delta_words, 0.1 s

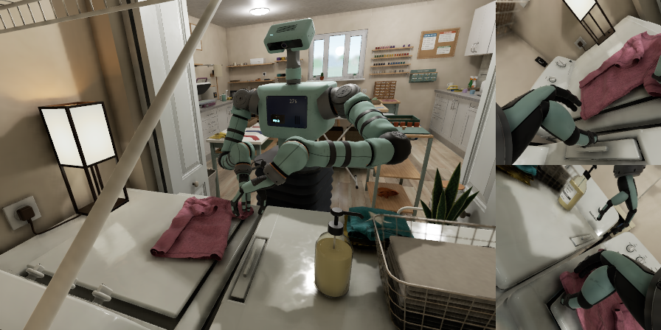R -26 440 760, 0 99 -10, -4 -11 -99, 44, tips 13 11 105, 18 67 106, 3 67 105. L -17 353 579, -16 99 -3, 97 17 17, 53, tips 13 -7 104, 18 -72 105, 4 -72 105. Base. Camera 470, -2 35 94, 100 6 0

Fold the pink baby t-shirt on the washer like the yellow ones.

R down 1 open 1t500500500i500500500m500500500 Lt500500500i500500500m500500500 B500500500
